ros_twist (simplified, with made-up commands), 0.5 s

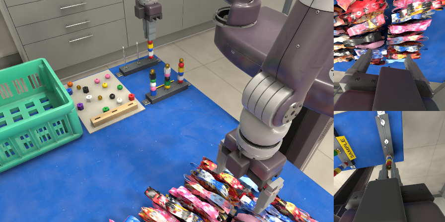R 208 -440 118, 0 0 -100, 2 -100 0, 12. L 372 179 107, 0 0 -100, 0 -100 0, 94. Base. Camera 650 329 566, -41 -61 -68, -83 56 0

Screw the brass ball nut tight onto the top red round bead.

right_twist: {linear: {x: 0.000, y: 0.000, z: 0.000}, angular: {x: 0.00, y: 0.00, z: -2.00}}
right_gripper: {position: 0.009}
left_twist: {linear: {x: 0.000, y: 0.000, z: 0.000}, angular: {x: 0.00, y: 0.00, z: 0.00}}
left_gripper: {position: 0.094}
cmd_vel: {linear: {x: 0.000, y: 0.000}, angular: {z: 0.000}}
